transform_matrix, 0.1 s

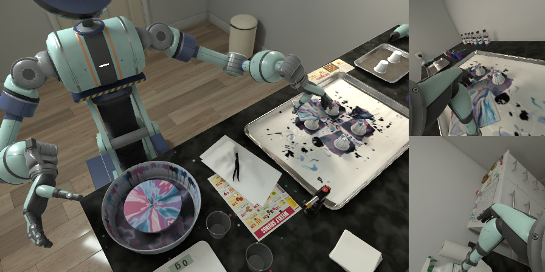R 603 -251 229, 86 50 -2, 49 -85 -20, 96, tips 15 -12 123, 21 106 124, 4 106 125, -13 107 122. L 543 628 109, 20 -1 -98, -28 -96 -5, 96, tips -5 12 119, 21 -122 114, 4 -108 125, -13 -109 121. Camera 1005 -86 846, -57 31 -76, 48 88 0
right matrix: 0.120 0.489 0.864 0.603 -0.164 -0.848 0.504 -0.251 0.979 -0.203 -0.022 0.229; gripper: 0.096; thumb: 0.015 -0.012 0.123; index: 0.021 0.106 0.124; middle: 0.004 0.106 0.125; ring: -0.013 0.107 0.122
left matrix: 0.937 -0.283 0.203 0.543 -0.286 -0.958 -0.013 0.628 0.199 -0.046 -0.979 0.109; gripper: 0.096; thumb: -0.005 0.012 0.119; index: 0.021 -0.122 0.114; middle: 0.004 -0.108 0.125; ring: -0.013 -0.109 0.121

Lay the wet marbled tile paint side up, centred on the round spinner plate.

right matrix: 0.120 0.490 0.864 0.603 -0.165 -0.848 0.504 -0.251 0.979 -0.203 -0.021 0.229
left matrix: 0.913 -0.363 0.186 0.544 -0.366 -0.930 -0.022 0.587 0.181 -0.048 -0.982 0.122; thumb: -0.005 0.006 0.120; middle: 0.004 -0.106 0.125; ring: -0.013 -0.106 0.122
